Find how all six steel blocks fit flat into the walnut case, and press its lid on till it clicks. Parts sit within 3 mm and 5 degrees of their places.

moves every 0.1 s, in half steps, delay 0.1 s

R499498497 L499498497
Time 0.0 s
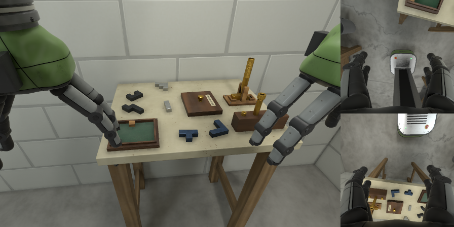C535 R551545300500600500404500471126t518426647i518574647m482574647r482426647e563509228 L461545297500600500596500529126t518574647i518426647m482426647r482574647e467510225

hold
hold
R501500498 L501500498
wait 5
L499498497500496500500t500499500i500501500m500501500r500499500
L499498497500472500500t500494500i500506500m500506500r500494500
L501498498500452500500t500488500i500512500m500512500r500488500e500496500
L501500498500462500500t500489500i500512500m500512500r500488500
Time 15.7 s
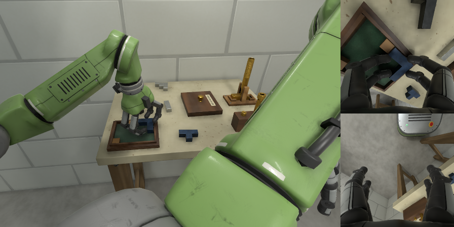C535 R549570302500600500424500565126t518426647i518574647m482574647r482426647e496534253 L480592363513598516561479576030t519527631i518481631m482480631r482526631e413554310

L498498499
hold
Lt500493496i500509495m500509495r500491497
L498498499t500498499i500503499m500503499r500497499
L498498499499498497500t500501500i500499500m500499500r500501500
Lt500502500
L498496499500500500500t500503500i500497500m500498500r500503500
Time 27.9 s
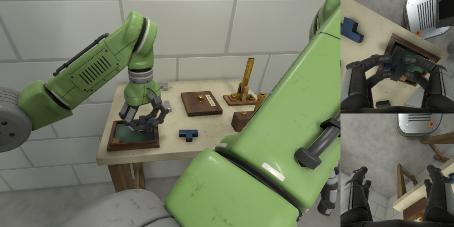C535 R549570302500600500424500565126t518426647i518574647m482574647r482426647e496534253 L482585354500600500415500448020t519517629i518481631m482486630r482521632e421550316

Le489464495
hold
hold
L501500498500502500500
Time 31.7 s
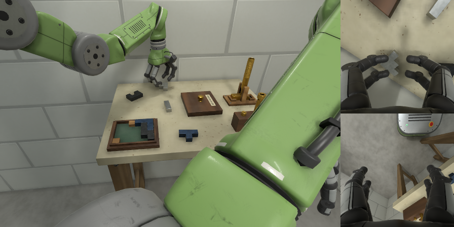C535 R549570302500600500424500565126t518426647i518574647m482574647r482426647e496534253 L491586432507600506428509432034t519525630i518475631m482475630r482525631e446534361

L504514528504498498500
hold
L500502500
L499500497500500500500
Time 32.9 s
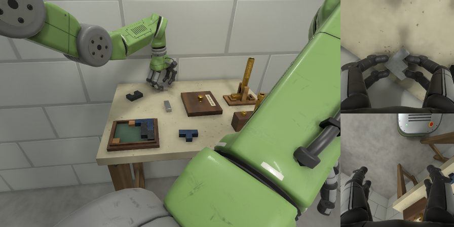C535 R549570302500600500424500565126t518426647i518574647m482574647r482426647e496534253 L492594437508599507429511430034t519525630i518475631m482475630r482525631e447530366

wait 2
Lt500494500i500505500m500505500r500495500
hold
Lt500499500i500505500r500500499
L499498497t500500499i500503499m500503499r500497499
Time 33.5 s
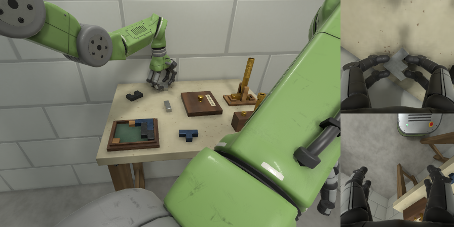C535 R549570302500600500424500565126t518426647i518574647m482574647r482426647e496534253 L492594438508599508429511430029t519522631i518477631m482477631r482523631e447530366

Lt500497497i500507496m500507496r500493496
Lt500493496i500511494m500510495r500488495
Lt500492496i500512494m500512494r500487494
L499494497
L498486496
L497476493502500501500
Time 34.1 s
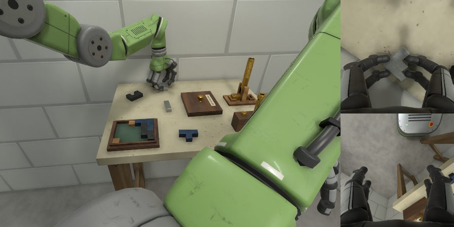C535 R549570302500600500424500565126t518426647i518574647m482574647r482426647e496534253 L492594437508599507429511430029t518523631i518478631m482477631r482524631e447530366

L495466478502498501500
L490458456
L483462433500498500500
L477470415499496502500
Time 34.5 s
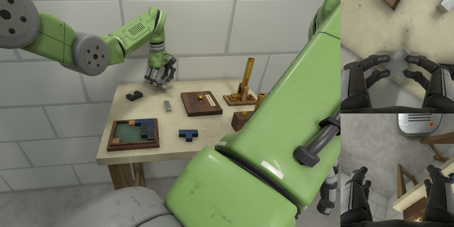C535 R549570302500600500424500565126t518426647i518574647m482574647r482426647e496534253 L490587431508599509430512430029t518523631i518478631m482477631r482524631e446534362

L475480404497496501500
L476490403497496501500
L476496403
L476498403499496502500
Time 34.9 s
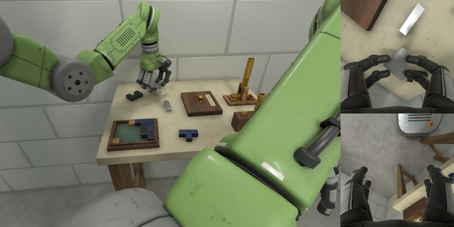C535 R549570302500600500424500565126t518426647i518574647m482574647r482426647e496534253 L485584411508599509432511428029t518523631i518478631m482477631r482524631e439544347

L475498400
L475500400497496501500
L474500401497496501500
L474500401
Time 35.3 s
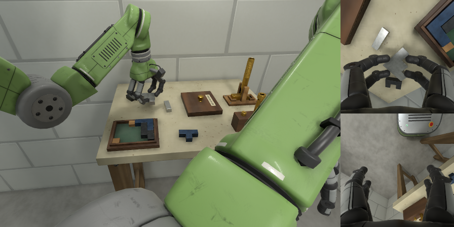C535 R549570302500600500424500565126t518426647i518574647m482574647r482426647e496534253 L479584388507599509434511426029t518523631i518478631m482477631r482524631e429551328

L474500401499496502500
L474502399
L475502407497496501500
L480502419
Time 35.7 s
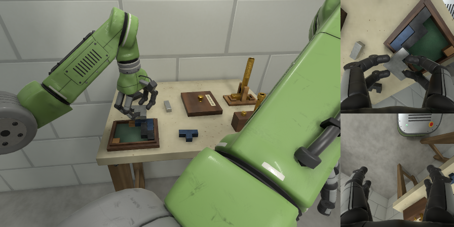C535 R549570302500600500424500565126t518426647i518574647m482574647r482426647e496534253 L474584367507599509436511424029t518523631i518478631m482477631r482524631e418553314

L484506438
L489512460498498499500
L493512477
hold
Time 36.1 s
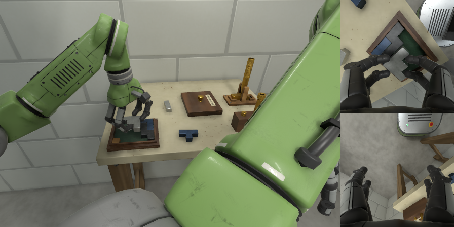C535 R549570302500600500424500565126t518426647i518574647m482574647r482426647e496534253 L472586358507599508437511423029t518523631i518478631m482477631r482524631e412554310

hold
hold
L498502499
L496506500
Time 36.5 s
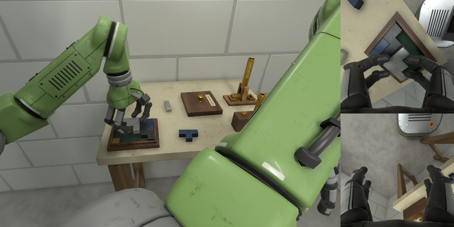C535 R549570302500600500424500565126t518426647i518574647m482574647r482426647e496534253 L472587358507599508437511423029t518523631i518478631m482477631r482524631e411554309

L496508500
L498510499
L500510500
L501510498
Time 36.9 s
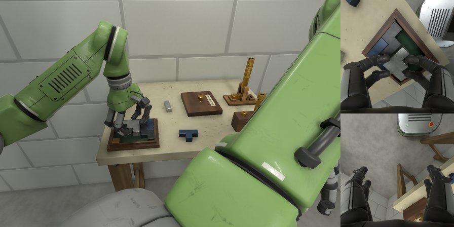C535 R549570302500600500424500565126t518426647i518574647m482574647r482426647e496534253 L471589358507599508437511423029t518523631i518478631m482477631r482524631e411555309

L500506500
L500504500
L500502500
hold
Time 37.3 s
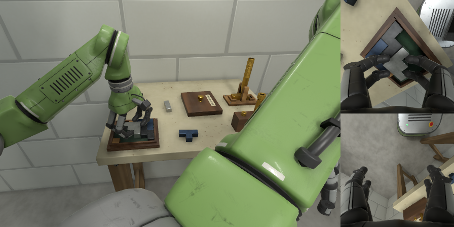C535 R549570302500600500424500565126t518426647i518574647m482574647r482426647e496534253 L472591358507599508437511423029t518523631i518478631m482477631r482524631e410555308

hold
L498500499502500501500t500494498i500509496m500509496r500490497
Lt500498499i500503499m500503499r500497499
Lt500501500i500499500m500499500r500501500
L498498499t500502500m500498500
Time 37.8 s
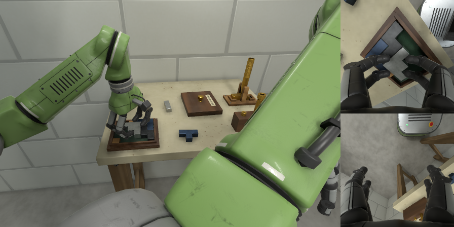C535 R549570302500600500424500565126t518426647i518574647m482574647r482426647e496534253 L472591358507599509437511423029t518523631i518478631m482477631r482524631e410555308

L500488500500502500500i500498500r500502500
L504478505500504500500
L515470521498512503500i500498500m500499500
L528468539495522504500r500499500
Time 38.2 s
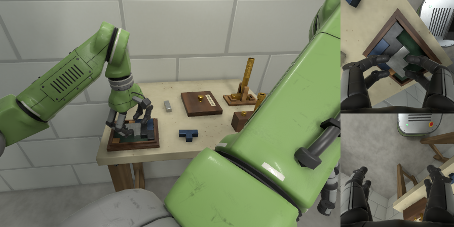C535 R549570302500600500424500565126t518426647i518574647m482574647r482426647e496534253 L472589359507599509436511424033t518525631i518476631m482476631r482525631e411555309

L542476557494530506500
L548488570496536507500
L552494575497540505500
L553496573497540505500
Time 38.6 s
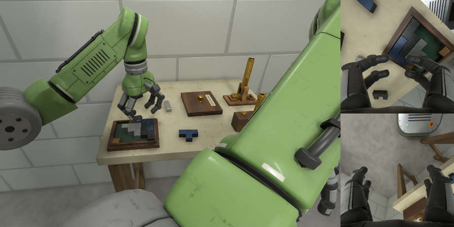C535 R549570302500600500424500565126t518426647i518574647m482574647r482426647e496534253 L480584370504600504421505439034t518525631i518475631m482475631r482525631e425551321

L553496573498540503500
L552498572498540503500
L545506564501536503500
L537516551502528501500
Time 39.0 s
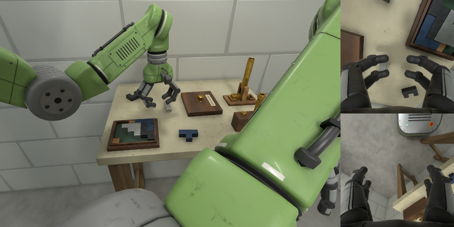C535 R549570302500600500424500565126t518426647i518574647m482574647r482426647e496534253 L492584386500600500406500465034t518525631i518475631m482475631r482524631e439545335

L522520533501518498500
L513518517502510497500
L506510506
L500502500
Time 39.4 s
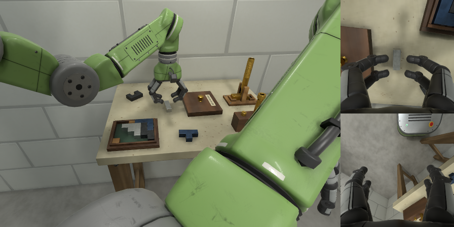C535 R549570302500600500424500565126t518426647i518574647m482574647r482426647e496534253 L498588394499600499402499479034t518525631i518475631m482475631r482524631e445543341

hold
L498500499
L498502499t500497500i500503500m500503500r500497500
L498512499500502500500t500498499i500503499m500503499r500497499
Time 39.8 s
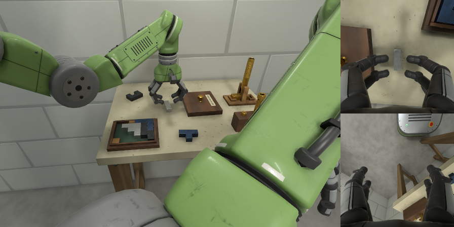C535 R549570302500600500424500565126t518426647i518574647m482574647r482426647e496534253 L498588394500600500402500479034t518525631i518475631m482475631r482524631e445543341

L498524499t500495498i500507497m500507497r500493497
L498524499t500501500i500501500m500501500r500499500
L497518498501500498500t500498500i500504499m500504499r500496499
L498510499t500500501i500499501m500499501r500502501
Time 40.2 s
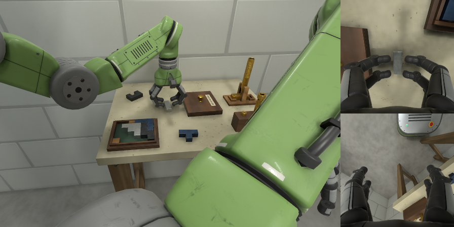C535 R549570302500600500424500565126t518426647i518574647m482574647r482426647e496534253 L498592394500600500402500480025t518521630i518480629m482480629r482519629e444544341

Lt500498500i500503500m500503500r500498500
L498498499i500498501m500498501r500502501
hold
hold
hold
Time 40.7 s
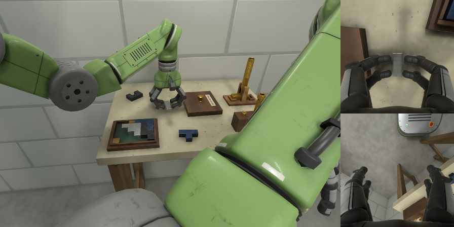C535 R549570302500600500424500565126t518426647i518574647m482574647r482426647e496534253 L498594394500600500402500480025t518521630i518479630m482479630r482520630e444545340

Lt500495500i500505500m500505500r500495500
Li500505500m500505500
Li500505500m500505500r500495500
Lt500497500i500505500m500505500r500495500
Li500505500m500505500r500495500
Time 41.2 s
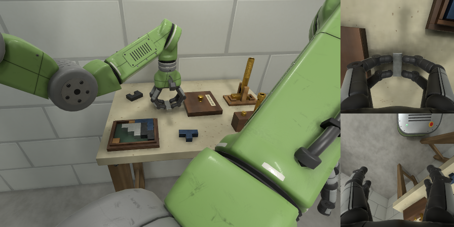C535 R549570302500600500424500565126t518426647i518574647m482574647r482426647e496534253 L498594394500600501402500480016t518516630i518484630m482484630r482516631e444545340

Lt500502500i500499500m500502500r500500499
Lt500500499i500504498m500504498r500496498
Lt500499499i500505497m500505497r500494497
Lt500498499
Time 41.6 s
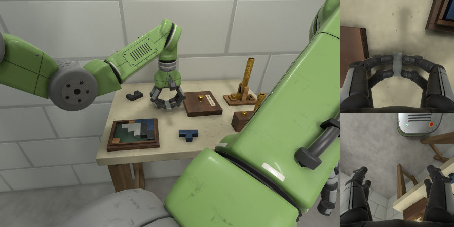C535 R549570302500600500424500565126t518426647i518574647m482574647r482426647e496534253 L498594394500600501402501480016t518516630i518485631m482485631r482516631e444545341

L498498499
Li500504498r500494497
L498496499t500498499i500505498m500506497r500493497
L498490496498502499500t500497498i500506497r500492496
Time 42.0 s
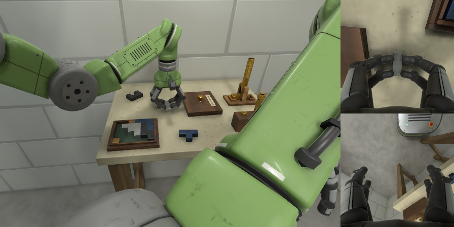C535 R549570302500600500424500565126t518426647i518574647m482574647r482426647e496534253 L498594394500600501402500480014t518516630i518486630m482486630r482515631e444545341

L497478493498506499500i500507497m500507496
L492464483500518500500t500496498i500508496m500508496r500490495
L483456466502534501500m500509495r500490494
L477462450500548500500t500495497i500509495m500510495r500489494
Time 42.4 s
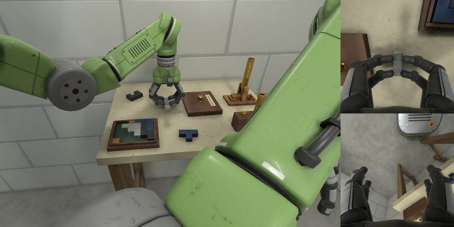C535 R549570302500600500424500565126t518426647i518574647m482574647r482426647e496534253 L497588392501600500401501490014t518516630i518486630m482486630r482515631e443544340

L473472438500558500500i500510494m500510494r500488493
L470484434499564502500i500510495
L469494433499566502500
L470498434499566502500
